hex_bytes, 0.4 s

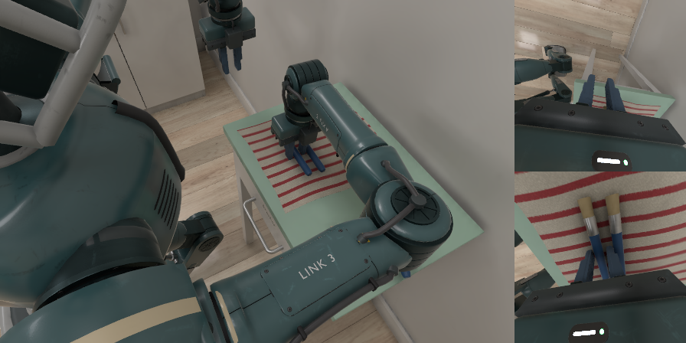R 85 577 433, 1 100 0, 91 -1 42, 24. L -65 482 618, 1 100 1, 90 -1 43, 21. Base. Camera 705, -1 84 55, 100 1 0

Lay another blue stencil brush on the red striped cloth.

71F8375FD807800836C86800800800800800800D03800800800
